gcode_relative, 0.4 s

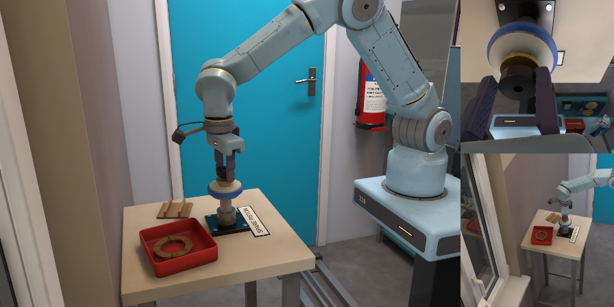R 609 22 138, 1 -1 -100, 23 -97 1, 43. Camera 774 805 442, -22 -92 -32, -97 25 -4

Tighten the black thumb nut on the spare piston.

G91 G1 X12.1 Y10.1 Z-0.1 A-0.1 B0.0 C50.0 S42.8
